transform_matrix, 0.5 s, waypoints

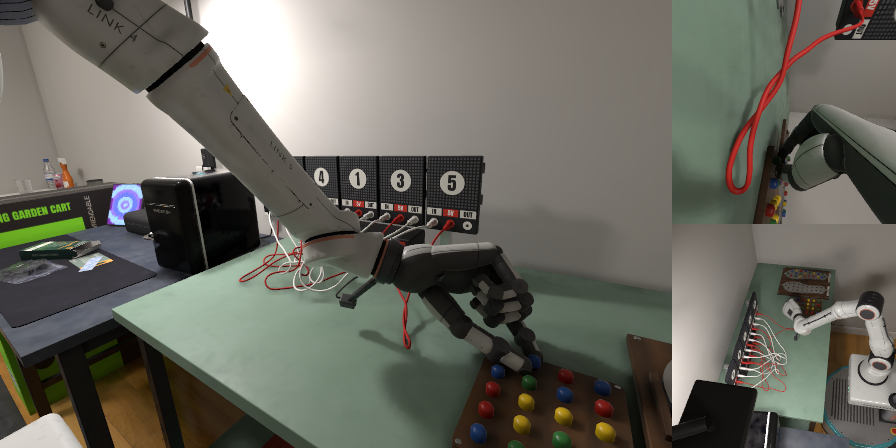R 551 -359 805, -23 -80 -56, 92 -37 15, 0, tips 15 52 177, 23 82 178, 9 64 92, -14 60 82, -31 58 74. Base. Camera 131 -386 1097, 77 58 -28, 59 -81 -6
matrix: 0.331 0.915 -0.230 0.551 0.476 -0.372 -0.797 -0.359 -0.815 0.154 -0.558 0.805; gripper: 0.000; thumb: 0.015 0.052 0.177; index: 0.023 0.082 0.178; middle: 0.009 0.064 0.092; ring: -0.014 0.060 0.082; little: -0.031 0.058 0.074
base: 0.000 0.000 0.000

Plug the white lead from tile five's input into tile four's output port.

matrix: 0.337 0.914 -0.225 0.550 0.477 -0.372 -0.797 -0.359 -0.812 0.161 -0.561 0.803; gripper: 0.005; thumb: 0.016 0.051 0.177; index: 0.022 0.086 0.178; middle: 0.009 0.063 0.092; ring: -0.014 0.060 0.081; little: -0.030 0.058 0.074
